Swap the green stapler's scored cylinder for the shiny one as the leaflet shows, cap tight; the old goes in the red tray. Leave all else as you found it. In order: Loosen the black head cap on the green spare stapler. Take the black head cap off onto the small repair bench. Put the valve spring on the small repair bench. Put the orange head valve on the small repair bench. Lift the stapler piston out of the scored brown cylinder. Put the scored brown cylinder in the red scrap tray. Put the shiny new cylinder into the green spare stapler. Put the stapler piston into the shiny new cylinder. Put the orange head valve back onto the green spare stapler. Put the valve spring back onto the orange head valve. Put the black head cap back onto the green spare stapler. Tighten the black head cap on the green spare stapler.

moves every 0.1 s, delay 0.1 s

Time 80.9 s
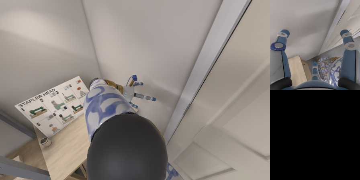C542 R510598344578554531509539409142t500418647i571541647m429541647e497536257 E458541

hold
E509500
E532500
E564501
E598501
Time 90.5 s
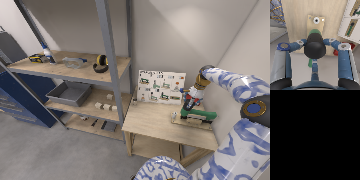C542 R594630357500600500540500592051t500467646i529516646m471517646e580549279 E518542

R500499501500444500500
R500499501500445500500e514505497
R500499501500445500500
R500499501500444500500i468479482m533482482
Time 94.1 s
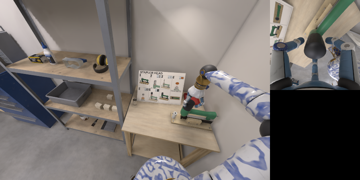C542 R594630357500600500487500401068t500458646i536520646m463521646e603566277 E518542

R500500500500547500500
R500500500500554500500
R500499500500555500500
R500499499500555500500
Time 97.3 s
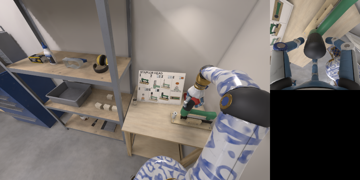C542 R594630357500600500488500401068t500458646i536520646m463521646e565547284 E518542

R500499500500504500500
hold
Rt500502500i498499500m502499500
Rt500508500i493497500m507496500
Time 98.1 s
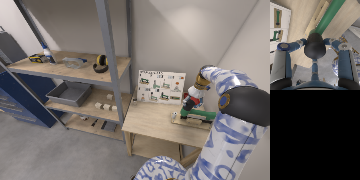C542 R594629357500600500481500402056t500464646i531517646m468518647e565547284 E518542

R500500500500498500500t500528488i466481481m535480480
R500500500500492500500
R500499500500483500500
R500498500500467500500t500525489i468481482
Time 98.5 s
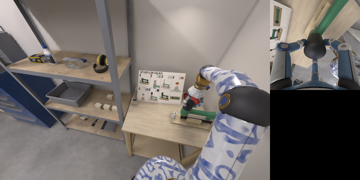C542 R594630357500600500493500400051t500467645i528517645m470517646e566547284 E518542

R500499500500452500500m534480481
R500499500500446500500
R500499500500445500500e511501495
R500499500500445500500
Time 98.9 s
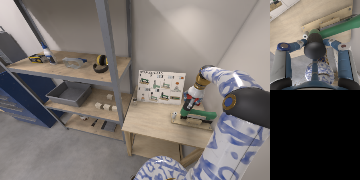C542 R594630357500600500555500416051t500467645i528516645m470517646e568547283 E518542

R500499499500444500500
R500499499500445500500
R500499499500444500500
R500499500500445500500
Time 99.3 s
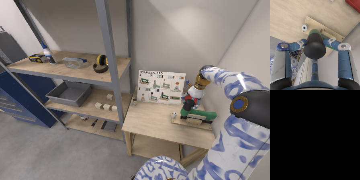C542 R594630357500600500600500493051t500467645i528516645m470517646e572547281 E518542

R501499500500445500500e513504497
R501499499499445500500
R501499499500444500500
R501499500500444500500
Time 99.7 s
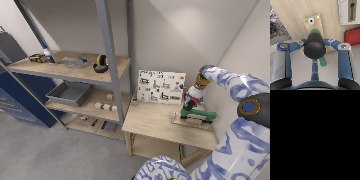C542 R594629357500600500573500568051t500467645i528516645m470517646e577548280 E518542

R501499500500445500500
R501499500500445500500
R501499500500445500500e515506497
R501499500500445500500
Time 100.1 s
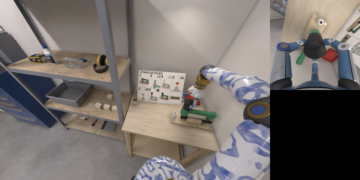C542 R594629357500600500500500600051t500466645i528516645m470517646e582550279 E518542

R501499500500444500500
R501499500500444500500
R501499501500445500500
R501499501500445499500i468483482m533479481e516509498
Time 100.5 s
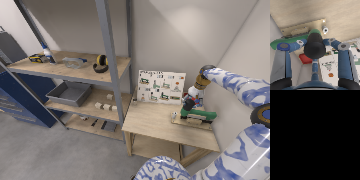C542 R593629357500600500434500575051t500467645i529516645m470517646e586552278 E518542

R501499501500445499500
R501499501500444500500
R501499501500444500500
R501499501500444500500
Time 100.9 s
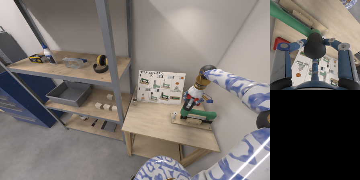C542 R594630357500600500400500493051t500467645i528516645m470517646e594557277 E518542

R500499501500445500500e516514499
R500499501501445500500
R500499501501445500500
R500499501500445500500
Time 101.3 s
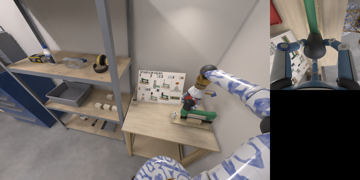C542 R594629357500600500437500423051t500467645i528517645m470517646e600562276 E518542

R500499501500447500500
R500499501500459500500e510512501
R499499501500474500500
R499499501501488500500
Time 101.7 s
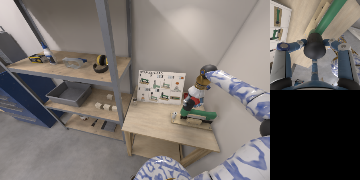C542 R594629357500600499492499400051t500467645i528517645m469517646e604567277 E518542

R499498500501496500500
Rt500525490i470481483
hold
Rt500520493i476485489m527484488
Rt500507498i491495497m510494497
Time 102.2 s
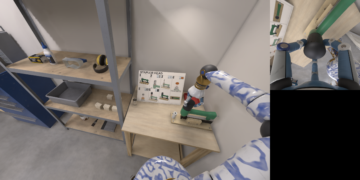C542 R594629357500600500496500400052t500466645i528516646m469517646e604567277 E518542

Rt500499500i500501500m499500500
Rt500499500i501501500m499500500
Rt500498500i501501500m499500500
Rt500498500i501501500m499501500
R500500500t500495500i504503500m496502500
Rt500495500i506503500m496503500
Rt500496501
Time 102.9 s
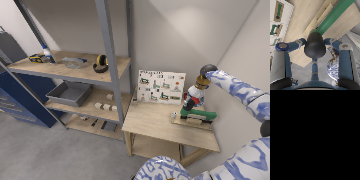C542 R594629357500600500496500400061t500462646i532519646m466519647e604567277 E518542

hold
R500500500500501500500i501500501
R500500500500508500500
R500500500500517500500
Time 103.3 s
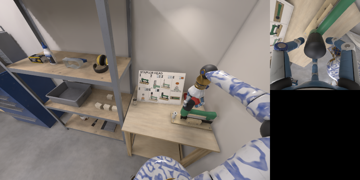C542 R594629357500600500494500400068t500459647i537521646m464521647e604567277 E518542

R500499500500533500500
R500500500500547500500
R500499500499553500500e488488500
R500499500500554500500
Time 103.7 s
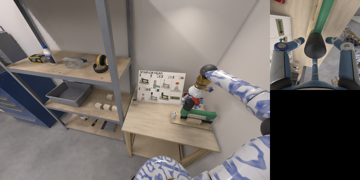C542 R594629357500600500443500418067t500459647i536521647m464521647e600562277 E518542

R500500500500555500500
R499500500500555500500
R500500500500554500500e488491501
R500499500500554501500
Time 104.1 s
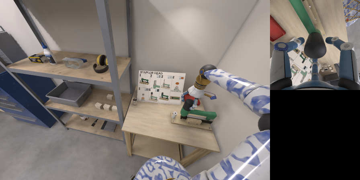C542 R594629357500600500401500485067t500459647i536521647m464521647e594557277 E518542

R500499500500555501500
R500500500500554500500
R500500500500555500500
R500500499500555500500
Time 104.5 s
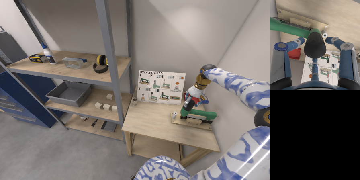C542 R594629357500600500415500553067t500459647i536521647m464521647e589554278 E518542

R500499500500555500500e489494502
R500499500500554500500
R500500500500554500500
R500500500500554500500
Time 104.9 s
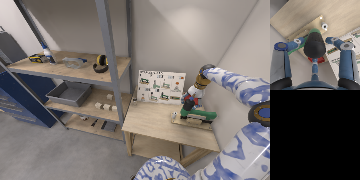C542 R594629357500600500489500599067t500459647i536521647m464521647e582550279 E518542

R500500500500555500500
R500500500500555500500
R500500499500554500500e492497502
R501499499500554500500
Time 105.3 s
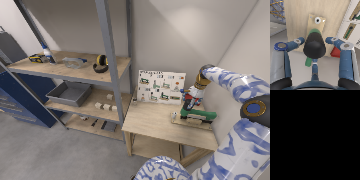C542 R594629357500600500565500576067t500459647i536521647m464521647e577549280 E518542

R501500500500555500500
R500500501500555500500
R500500500500554499500
R500499499501554499500
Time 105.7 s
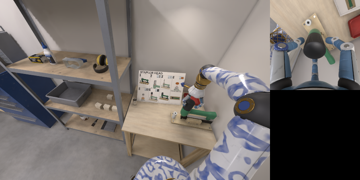C542 R594629357500600499600500505067t500459647i536521647m464521647e573548282 E518542

R499499500501554500500e493498501
R500500500500555500500
R501500500500555500500
R499500500500555500500
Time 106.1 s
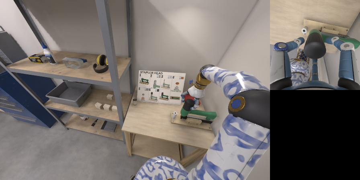C542 R594629357500600500573500432067t500459647i536521647m464521647e569547283 E518542

R499500499500555500500
R500500500500552500500
R500499500500540500500
R500499500500525499500
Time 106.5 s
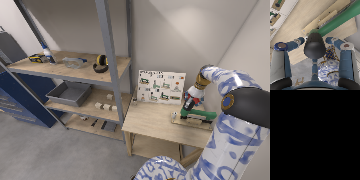C542 R594629357500600500504500400067t500459647i536521647m464521647e565546284 E518542

R500500500500512500500
hold
hold
Rt500503500i497499500m502499500
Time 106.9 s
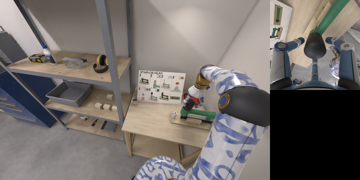C542 R594629357500600500488500401067t500459647i536521647m464521647e565546284 E518542

Rt500508500i492496500m507496500
Rt500505500i496498500m505498500
Rt500508498i489494497m511494497
Rt500518494i477487491m523487491
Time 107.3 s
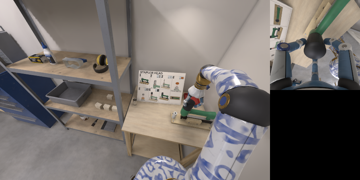C542 R594629357500600500488500401054t500465646i530518646m469518646e565546284 E518542

Rt500528488i466480481m534480482
R500499500500499499500t500528488i466480481m535480481
R500499500500492500500
R500498500500483500500e506500497
R500498500500468500500
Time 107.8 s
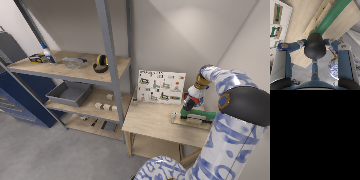C542 R594629357500600500493500400051t500467645i529517646m470517646e565546284 E518542

R500498500500454500500
R500498500500447500500
R500498499500446500500
R500498499500447500500
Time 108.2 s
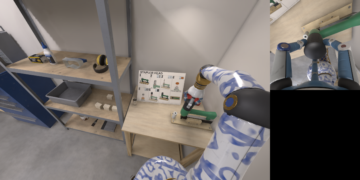C542 R594629357500600500559500420051t500467645i528517646m470517646e569547283 E518542

R500498499500447500500
R500498500500447500500e511502496
R501498500500447500500
R501498500500446500500
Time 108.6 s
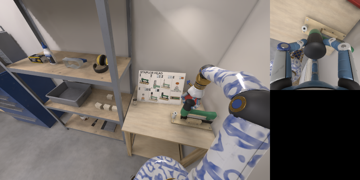C542 R594629357500600500599500485051t500467645i528516646m470517646e573547281 E518542

R501498500500446500500
R501498500500446500500
R501498500500447500500
R501498500500447500500m535482481e513504496
